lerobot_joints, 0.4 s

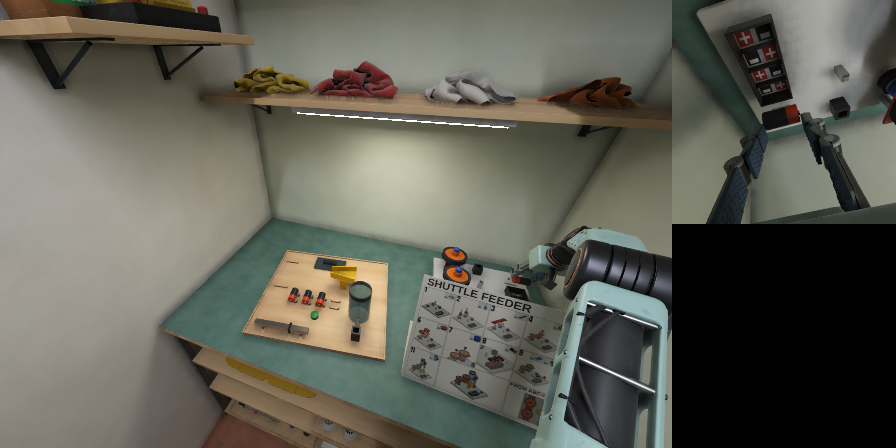R joints 19 63 -7 54 28 38 141, 786 -245 137, 50 1 -87, -1 100 0, 49. Torso joints 401. Base. Camera 4 164 756, 78 28 -56, 33 -94 0
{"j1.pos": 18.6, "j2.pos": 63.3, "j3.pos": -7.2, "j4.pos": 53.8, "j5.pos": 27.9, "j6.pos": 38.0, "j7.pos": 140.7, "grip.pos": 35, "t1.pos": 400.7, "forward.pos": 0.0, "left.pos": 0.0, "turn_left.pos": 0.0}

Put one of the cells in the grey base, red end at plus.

{"j1.pos": 19.5, "j2.pos": 66.7, "j3.pos": -6.4, "j4.pos": 52.0, "j5.pos": 28.6, "j6.pos": 36.0, "j7.pos": 139.1, "grip.pos": 28, "t1.pos": 400.8, "forward.pos": -0.1, "left.pos": 0.1, "turn_left.pos": 0.0}
